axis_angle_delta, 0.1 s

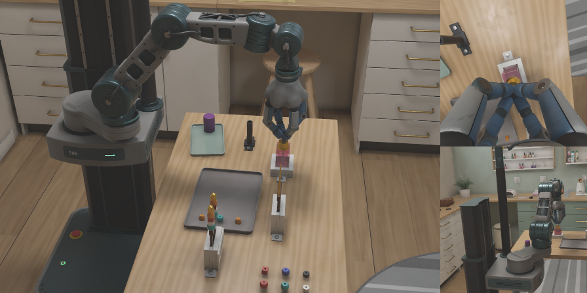R 211 591 923, 0 0 -100, 89 46 0, 8, tips 0 -14 157, 13 0 157, 0 13 157, -13 0 157. Base. Camera 1625 594 1791, -83 -10 -54, -11 99 -2

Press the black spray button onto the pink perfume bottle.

position: -0.1 -0.1 -0.1; gripper: 0.7; thumb: 0.0 -0.1 0.0; index: 0.1 0.0 0.0; middle: 0.0 0.1 0.0; ring: -0.1 0.0 0.0
base: 0.0 0.0 0.0
